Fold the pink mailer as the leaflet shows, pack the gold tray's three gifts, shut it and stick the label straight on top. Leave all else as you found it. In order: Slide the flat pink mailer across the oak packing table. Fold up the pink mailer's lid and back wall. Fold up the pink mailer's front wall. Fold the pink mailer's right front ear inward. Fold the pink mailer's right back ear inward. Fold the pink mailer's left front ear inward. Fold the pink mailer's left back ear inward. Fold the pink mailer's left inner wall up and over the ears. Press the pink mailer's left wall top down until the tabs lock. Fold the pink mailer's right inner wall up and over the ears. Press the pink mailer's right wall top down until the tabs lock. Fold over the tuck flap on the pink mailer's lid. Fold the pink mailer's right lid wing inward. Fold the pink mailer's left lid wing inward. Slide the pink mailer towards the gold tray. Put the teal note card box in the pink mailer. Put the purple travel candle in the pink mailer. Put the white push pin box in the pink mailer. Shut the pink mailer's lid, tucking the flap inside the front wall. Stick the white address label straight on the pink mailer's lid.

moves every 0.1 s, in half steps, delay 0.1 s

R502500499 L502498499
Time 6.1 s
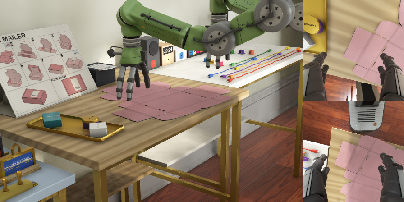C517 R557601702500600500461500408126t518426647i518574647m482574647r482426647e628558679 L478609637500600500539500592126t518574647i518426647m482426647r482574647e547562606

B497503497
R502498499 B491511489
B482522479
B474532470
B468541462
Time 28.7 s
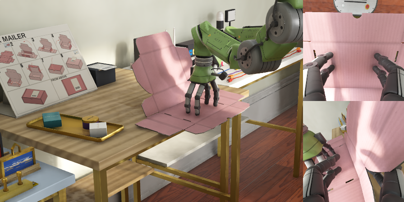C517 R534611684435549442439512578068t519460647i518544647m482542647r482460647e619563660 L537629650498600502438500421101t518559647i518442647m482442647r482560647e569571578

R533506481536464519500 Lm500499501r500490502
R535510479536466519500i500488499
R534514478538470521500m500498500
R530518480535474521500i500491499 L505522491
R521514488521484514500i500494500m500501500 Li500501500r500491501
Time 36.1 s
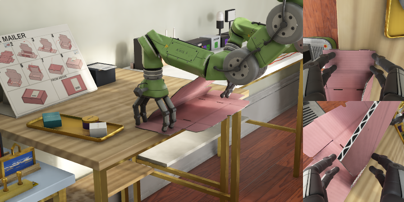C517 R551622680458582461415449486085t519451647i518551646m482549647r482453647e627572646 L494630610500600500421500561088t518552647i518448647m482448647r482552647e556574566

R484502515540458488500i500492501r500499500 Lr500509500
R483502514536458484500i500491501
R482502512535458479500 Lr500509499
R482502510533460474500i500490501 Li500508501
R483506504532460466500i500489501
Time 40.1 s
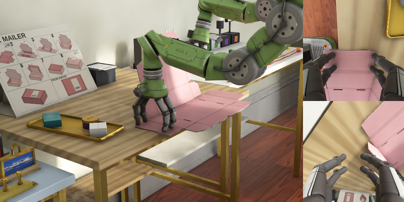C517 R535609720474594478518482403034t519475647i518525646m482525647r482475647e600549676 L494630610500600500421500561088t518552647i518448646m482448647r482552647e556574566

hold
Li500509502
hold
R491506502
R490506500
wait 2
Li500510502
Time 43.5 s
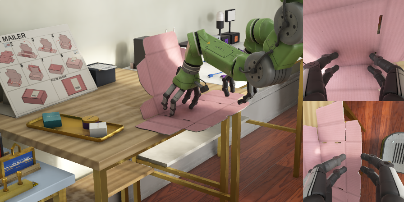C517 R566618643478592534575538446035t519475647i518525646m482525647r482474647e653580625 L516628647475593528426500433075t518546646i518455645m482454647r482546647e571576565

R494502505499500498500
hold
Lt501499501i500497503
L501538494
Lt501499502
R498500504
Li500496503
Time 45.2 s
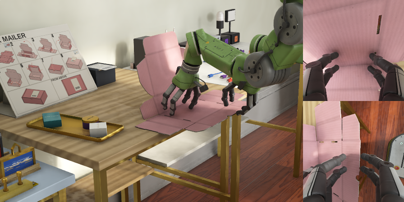C517 R565628642473586543572548450035t519475647i518525646m482525647r482474647e657581626 L516628647477593529425501434075t518546647i518455647m482454647r482546647e571576565

R479528512 Li500492502
R472508520
R475484520495498497500 Li500492501
R481466518487498493500
R481456518480500491500 Lt501499500i500492501
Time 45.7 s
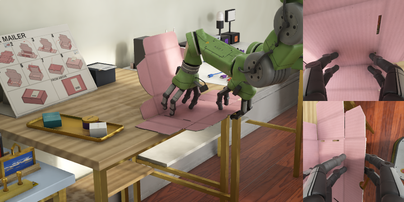C517 R560630645471585545572550452038t519475647i518529647m482525647r482474647e654582625 L516628647476593529425501434075t518546647i518455647m482454647r482546647e571576565

R478454520476500486500i500494500
R472456526473498486500i500491499e435498499 Li500492502
R466462531470498488500i500489499e427496505 Lt501499501i500491502
R459470536470498488500i500489498m500496499e420492516
R455476539471498487500i500488498m500494498
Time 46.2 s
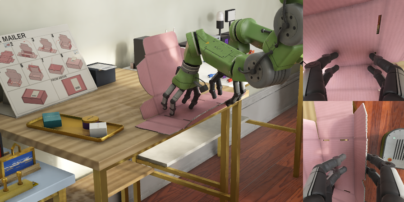C517 R555620650480595523576530443040t519475647i518531648m482530648r482474647e642581625 L516628647476593529425501434075t519546646i518455646m482454647r482546647e571577565

R452488539478498489500i500488497m500493498
R452498539485500491500m500493498
R455506537492500494500i500490497m500493498
R457514535496500495500i500490498 Li500490502
R461522529 Li500490501
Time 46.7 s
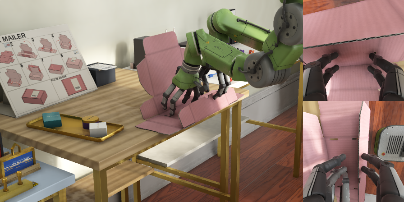C517 R544619658489599509579514440036t519475647i518527647m482527647r482474647e623577631 L516628647476593528425501434075t519546647i518455647m482454647r482546647e571576565

R469526525i500490498m500494499
R475530520
R477538519
R481540515i500485497m500490499 Li500489501
Ri500481497m500487499
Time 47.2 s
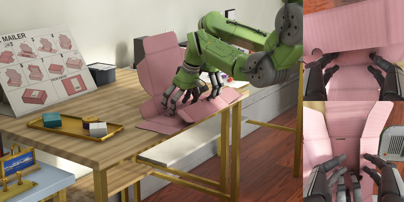C517 R539622662491599507579512440043t519475647i518534646m482533646r482474647e615575634 L516628647475592529425501434075t518546647i518455647m482454647r482546647e571576565

Ri500478497m500484499
Ri500477497m500482499
Ri500475497m500481499 Li500488501
R492534509i500474496m500479499
R501518502i500472496m500478499
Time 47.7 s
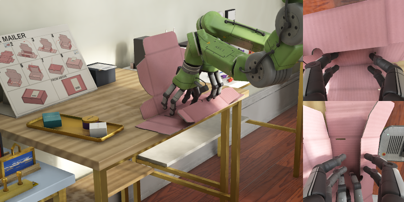C517 R539622662492599506579510440042t519475647i518533647m482533646r482474647e614575635 L516628647475592529425501434075t518546647i518455647m482454647r482546647e571576565

R512498493i500471495m500477498
R523482484i500474494m500480497 Lt501500500i500488501
R532474476m500485497 Lt500501500
R539478471i500491497m500499500
R539484471i500499500m500511502
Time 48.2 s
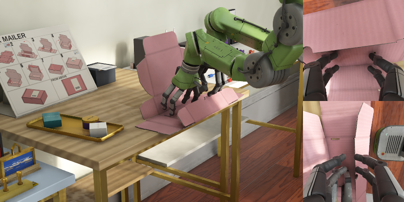C517 R545618657490599508579513440017t519475647i518508643m482510644r482474647e621576632 L516628647476593528425501434075t519545646i518454646m482454647r482546647e571577565

R533478481498504501500i500505501m500514502
R529466492496508501500t500502500i500501502m500502501r500502500 Lt500502501
R527470501488516502500t500507500i500505503m500496500r500508500
R526486510480526501500t500511500i500506503m500495500r500511500
R525500515476530502500t500505500m500496500r500506500
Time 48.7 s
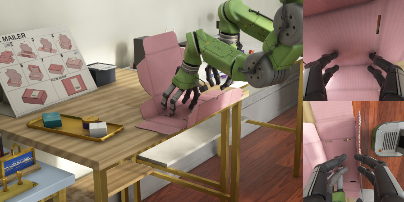C517 R554610653488599504573512432016t519479647i518511645m482517646r482478647e629576629 L516628647476593528425501434075t518545646i518454646m482454647r482546647e571576565

R524504517476530502500t500505500i500504501r500506500
R524506517474528500500t500504498i500494498m500494498r500506497
R523506515473528499500t500501500i500499500m500499500r500502500
R521506516473530499500t500503499i500495498m500495498r500505498 Li500487501
R521504516475530497500t500499501i500502501m500502501r500498501 Lt501502501
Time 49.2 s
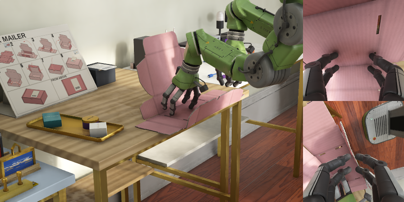C517 R562610656485597482548492413010t519486646i518512645m482512646r482487646e634573631 L516628647476593528425501434075t518546647i518454646m482454647r482546647e571576565

R523506515475528495500t500500501r500499501
R523506515475528495500
R523506515474528493500
R523506515474526493500 Lt500503500
R521506516472526491500
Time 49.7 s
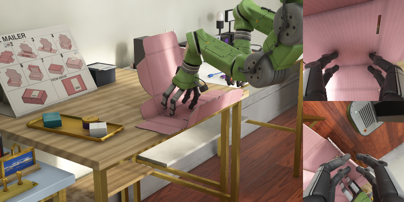C517 R568611659483592466526471408011t519486647i518513646m482514646r482486647e636570632 L516628647476593528425501434075t519546647i518455646m482454647r482546647e571576565

R521506516474526490500
R523506515473526489500 Li500486501
R523506515473526489500
R523506515474524487500e497464515 Le505510493
R523506515473524486500e495456519 Le505512493
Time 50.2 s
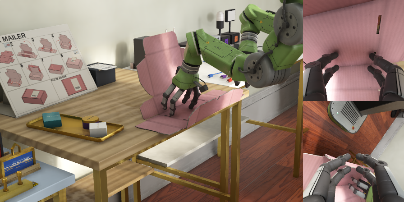C517 R575612662480583448501447415011t519486647i518513646m482514646r482486647e636565635 L516628647476593528425501434075t518546646i518455646m482454647r482546647e571576565

R523506515473524483500
R521506516473522483500 Li500485501
R520506515475520485500e493466526 Li500485501e505510493
R519504513477518485500 Li500485500
R512504508484512490500
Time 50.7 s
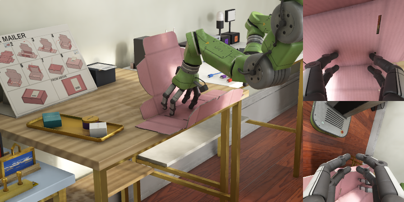C517 R582612665478571433474429434011t519486647i518513646m482514646r482486647e634554643 L516628647476593528425501434075t518546646i518455646m482454647r482546647e571578565

R505504506491506495500 Li500484500
R501504504496502495500
hold
hold
R490532500498504501500
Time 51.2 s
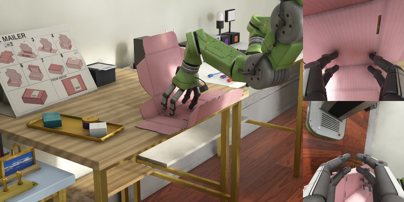C517 R583612665478568430470427438011t519486647i518513646m482514646r482486647e633553644 L516628647476593528425501434075t518546646i518454646m482454647r482546647e571578565

R486560499497506503500e497534505 Lt501503501
R484566505500506503500
R483556517507504505500 Li500484501
R483534529515504509500
R482514538520504509500 Lt500504501
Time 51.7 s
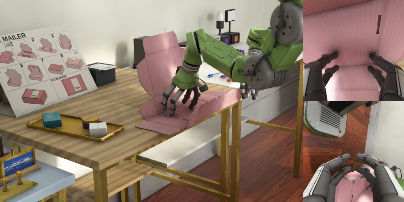C517 R580625667473569432470427438011t519486647i518513646m482514646r482486647e632560645 L516628647476593528425500434075t519546647i518454646m482454647r482546647e571578565

R477504542526502513500
R472502541529502513500
R465502536526502510500 Li500483500
R457502530523504507500m500499500
R450502520516508497500
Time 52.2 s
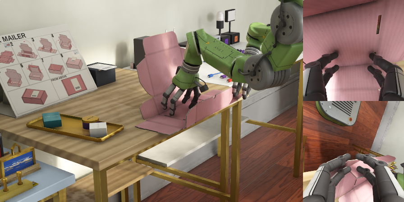C517 R573626677465579450476441423011t519486647i518513646m482515647r482486647e633565644 L516628647476593528425500434075t518546647i518455646m482454647r482546647e571578565

R445504509506512488500m500498500 Lt500504500
R446504500496518480500 Li500482500
R451504491491522476500m500499500
R452504485490522475500
R451502481491520474500
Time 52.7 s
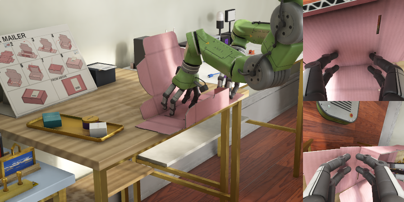C517 R560627677470584455457446428011t519486647i518513646m482513647r482486647e627564646 L516628647476593528425501434075t518546647i518455646m482454647r482546647e571578565

R450502474496510473500m500501500
R449502466504502473500
R460502460511496476500i500502501m500501500 Li500481500
R475502456517496476500m500501500 Lt501504500
R490502459518496478500i500502501
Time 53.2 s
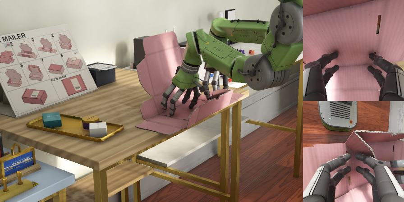C517 R550627668489591459442461429011t519486647i518513646m482513647r482486647e616559648 L516628647476593528425501434075t518546647i518454646m482454647r482546647e571578565

R501504463516498482500i500502501
R504504473512498490500
R505502483508498494500
R502502493i500502500 Lt500505501
hold
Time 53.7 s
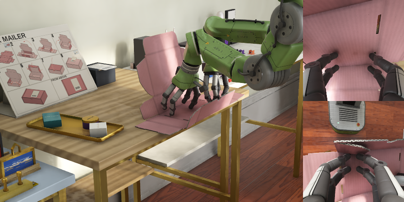C517 R551627660501596471439477424012t519486647i518514647m482514647r482486647e616559641 L516628647476593528425501434075t519545646i518454646m482454647r482546647e571578565

R500504503500500500500
hold
Li500481500
R497502505 Lt500506500
R494502515495500504500
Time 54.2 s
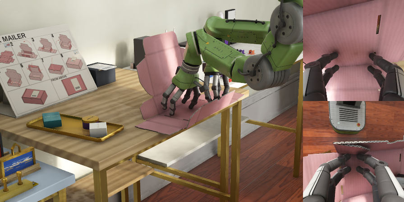C517 R551627660501596471439477424013t519486647i518515647m482514647r482486647e616559641 L516628647476593528425501434075t518545647i518454646m482454647r482546647e571578565

R494502531491502508500
R498502548486504514500i500499500
R504502559482504520500 L502540496
R518502557482502522500
R531502554486504521500i500499500
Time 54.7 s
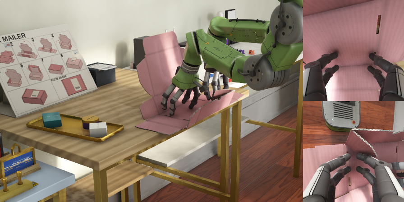C517 R551627670489591460441462429013t519486647i518515647m482514647r482486647e616559646 L516628647476593528425501434075t518545646i518454646m482454647r482546647e571578565

R539504554494506518500
R535502559500510513500 Lt500507501
R509494578502516506500e513504507 Le506496492
R483490596502522499500e474486557 Li500480500
R465488606499524493500
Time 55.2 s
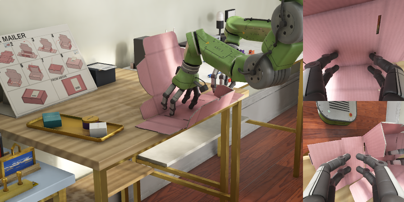C517 R558625687473587460440452436012t519486647i518514647m482514647r482486647e622561652 L516628647476593528425501434075t518546647i518454646m482454647r482546647e571577565

R455492603501524492500 Lt500505500i500490501m500501500r500499500
R439496593504526489500 Lt500498500i500504501m500507500r500493500
R425500579507528487500 Lt500493500i500512500m500513499r500487499
R416502565510528487500e432458550 Lt500491500i500512500e503506495
R421506549511526488500 Lt500492500i500508501m500504500r500496500
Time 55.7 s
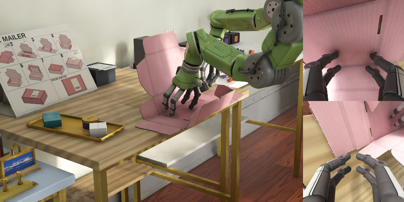C517 R541624713473591469421460453012t519486647i518514647m482514647r482486647e604547675 L516628647476593528425500433075t518548646i518456645m482464646r482536646e571577565

R442508514508518491500 Lt500493500i500505501m500497500r500503500
R462510482502508493500 Lt500495500i500504501m500494500r500506500
R475514463499504496500 Li500503501m500494500r500506500
R479510465497502497500 Lt500497501i500502502m500495500r500505500
R496510470496502498500
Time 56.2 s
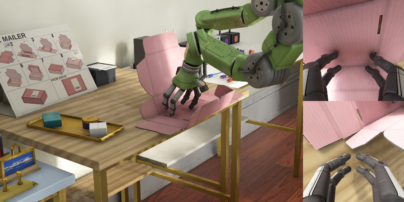C517 R532626711475593473415465459012t519486647i518514647m482514647r482486647e597544676 L516628647476593527426500433076t518547646i518455644m482460646r482540646e571577565

R513508474492500499500 Li500501502m500497500r500503500
R529506482488498502500 Lt500498501
R537502488487498506500
R541502484488494507500
R541502474489488509500 Lm500499500r500501500
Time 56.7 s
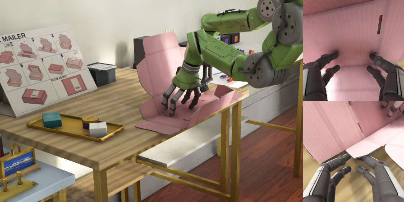C517 R538627705473590465417460462012t519486647i518514647m482514647r482486647e602548673 L516628647475593527426500433076t518547646i518455644m482457646r482543646e571577565

R533502465492484512500 Li500500502
R526504459496482514500
R516504453504478517500
R508504450509476521500
R499504452512474521500
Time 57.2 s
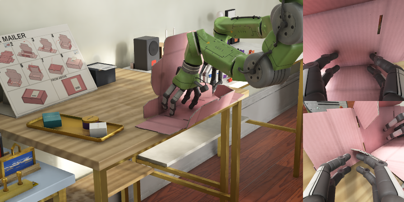C517 R546627695468585459430449449012t519486647i518514647m482514647r482486647e612555664 L516628647475593527426500433076t518547646i518455644m482456646r482544646e571577565

R493504454516474520500
R488504450520480518500 Lm500499500
R486504447521486514500
R477502446525494505500
R470502450527502499500
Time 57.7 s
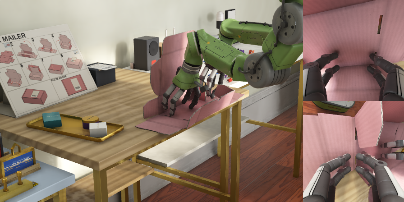C517 R543627680462587470449453428011t519486647i518514647m482513646r482486647e622565646 L516628647475593527426500433076t518547646i518455644m482456646r482544646e571577565

R461502462526504494500
R456502474525504490500m500502501
R453502489523504487500
R459502500518502488500m500503501
R471504503511502491500
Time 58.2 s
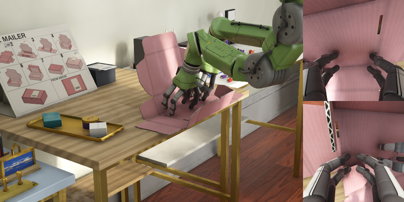C517 R534627675468594490444473422011t519486647i518514647m482513647r482486647e620565640 L516628647475593527426500433076t518547646i518455644m482456646r482544646e571577565

R484504503
R493504503502500499500
hold
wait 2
Rm500503501
hold
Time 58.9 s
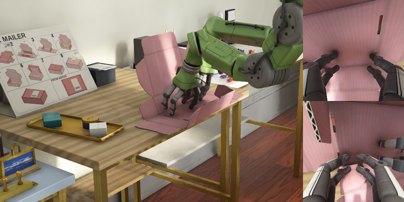C517 R532627675471595494443478421011t519486647i518514647m482514646r482486647e616564641 L516628647475593527426500433076t518547646i518455644m482456646r482544646e571577565

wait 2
R498504504497500500500
R515504506491500505500m500503502
R534502511484498508500
R549502519478498510500
R549502532475496510500
R542504543475496507500m500499499
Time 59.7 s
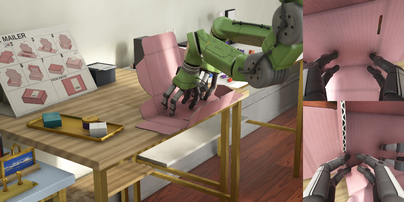C517 R540627677465592482446464424011t519486647i518514647m482517648r482486647e623565642 L516628647475593527426500433076t518546646i518455644m482456646r482544646e571577565

R532500552477496503500t500498500i500502500m500500499r500498500
R530484553486494499500t500492500i500508500m500505499r500493500
R532462549496492495500t500489500i500512500m500510500r500489500
R536442535505490496500i500510500m500509500
R536434522510490497500
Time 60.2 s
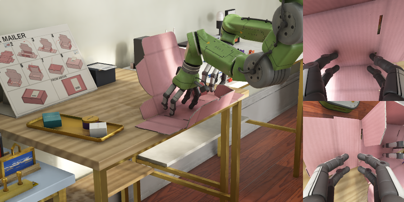C517 R550621689465588468451454426028t519477647i518522647m482522647r482479647e622561651 L516628647475593527426500433076t518547646i518455644m482456646r482544646e571577565

R526452513509494498500
R512474506505496496500
R503492503
hold
R496502501500500500500
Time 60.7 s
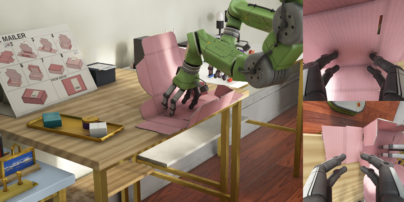C517 R556612692467590472453459422035t519475647i518526647m482526647r482475647e624558650 L516628647475593527426500433076t518547646i518455644m482456646r482544646e571577565

hold
hold
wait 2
R497504500
hold
hold
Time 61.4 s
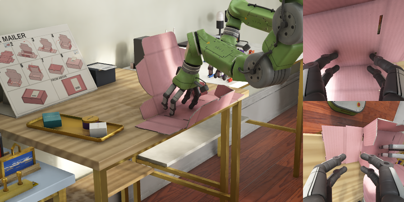C517 R556612692467590472454459422035t519475647i518526647m482526647r482475647e624558650 L516628647475593527426500433076t518547646i518455644m482456646r482544646e571577565

hold
R490496475507498497500t500495500i500505500m500504500r500495500 L499524493
R484490449518498493500t500489500i500510500m500510500r500490500 L499508493t501493500i500510502m500509500r500492500
R482488437522496492500t500488500i500512500m500512500r500488500 L502486490t501481499i500526499m500525497r500476497
R485486435521496494500 L510458487t500469494i500543490m500541489r500459489
